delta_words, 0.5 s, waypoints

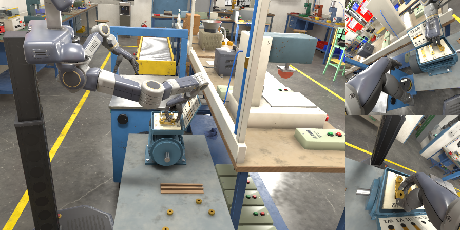R 36 633 1314, 1 100 -1, -95 1 31, 18, tips 16 28 124, 23 63 125, 6 60 125, -10 43 56, -22 42 51. L -219 450 1462, 0 100 0, -93 0 -37, 96, tips 15 12 123, 21 -106 124, 4 -106 125, -13 -107 122, -28 -104 102. Base. Camera 1631, 2 42 91, 100 -5 0

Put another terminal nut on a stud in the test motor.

R right 1 down 3 near 1 cw 50 close 16t501513496i499494498m500493497r500500500l501500500 L near 1 tipaway 0 B500500500
